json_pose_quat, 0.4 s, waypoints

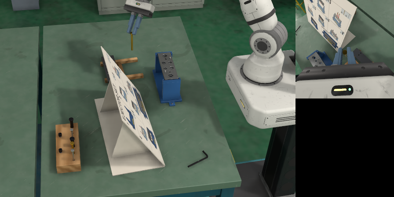R 528 -246 1101, 41 53 -74, 79 -62 0, 13. Base. Camera 807 1393 2195, -16 -74 -66, -98 20 1
{"arm": {"position": [0.528, -0.246, 1.101], "rotation": [0.158, -0.840, -0.407, -0.323], "gripper": 0.013}, "base": [0.000, 0.000, 0.000]}

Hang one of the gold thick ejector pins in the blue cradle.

{"arm": {"position": [0.398, -0.206, 1.057], "rotation": [0.126, -0.875, -0.327, -0.334], "gripper": 0.000}}
